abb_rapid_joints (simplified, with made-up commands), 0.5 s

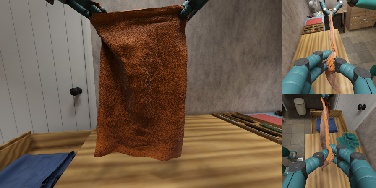R joints 82 57 -22 95 111 -92 59, 456 -107 1260, 13 71 -70, 98 0 18, 0, tips 0 -7 145, 12 5 147, -12 6 148. L joints 73 57 -16 97 116 -83 54, 456 105 1259, 10 -85 -52, -98 0 -18, 0, tips 0 9 145, 12 -2 147, -12 -1 147. Torso joints 485. Base. Head 0 9. Camera 201 0 1101, 99 0 -15, 0 -100 0
T_ROB_R: MoveAbsJ [82.0,57.0,-21.6,94.9,110.7,-91.8,58.9], v10, fine, tool0;
T_ROB_R: g_MoveTo 0.0;
T_ROB_R: Set_thumb [0.0,-6.9,145.5];
T_ROB_R: Set_index [11.5,4.6,146.7];
T_ROB_R: Set_middle [-11.5,6.2,148.0];
T_ROB_L: MoveAbsJ [72.6,56.9,-15.7,96.9,115.5,-83.1,54.2], v10, fine, tool0;
T_ROB_L: g_MoveTo 0.0;
T_ROB_L: Set_thumb [0.0,8.8,144.9];
T_ROB_L: Set_index [11.5,-2.2,146.5];
T_ROB_L: Set_middle [-11.5,-0.8,146.8];
Set_torso [485.0];
Set_base [0.0,0.0,0.0];
Set_head [0.0,8.7];

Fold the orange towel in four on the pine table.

T_ROB_R: MoveAbsJ [81.7,57.2,-21.2,94.8,110.8,-91.9,58.7], v10, fine, tool0;
T_ROB_R: Set_thumb [0.0,20.9,128.6];
T_ROB_R: Set_index [11.5,-15.8,135.0];
T_ROB_R: Set_middle [-11.5,-18.2,134.4];
T_ROB_L: MoveAbsJ [72.7,57.1,-15.7,96.6,115.5,-83.6,54.0], v10, fine, tool0;
T_ROB_L: Set_thumb [0.0,-17.1,129.5];
T_ROB_L: Set_index [11.5,19.1,133.9];
T_ROB_L: Set_middle [-11.5,20.7,133.6];
Set_base [0.0,-0.1,0.0];
